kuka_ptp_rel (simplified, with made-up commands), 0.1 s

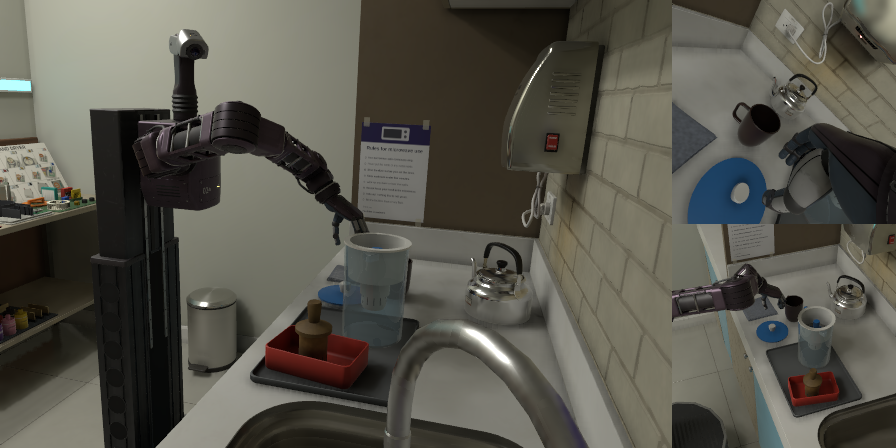R joints 110 32 -119 114 -122 64 -86, 517 -62 1025, 0 0 -100, 100 0 0, 41, tips 13 13 105, 17 66 105, 3 66 106, -10 67 102, -24 68 92. Torso joints 706. Camera 773 -1251 1360, -23 94 -23, 97 25 4

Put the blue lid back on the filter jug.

PTP_REL {A1 -2.43, A2 -0.52, A3 -0.85, A4 -0.86, A5 -2.92, A6 -0.58, A7 1.50}
GRIP(40.9)
SET_torso({t1 1.3})
